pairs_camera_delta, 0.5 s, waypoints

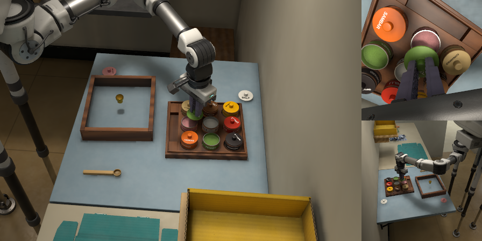R 47 -31 1261, -3 66 75, -68 -56 47, 12. Base. Camera 1026, 2 -66 -75

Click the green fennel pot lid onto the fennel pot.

position x=+49 y=+57 z=-41 rotation rx=-0.1 ry=+0.3 rz=-0.2 grip=-7
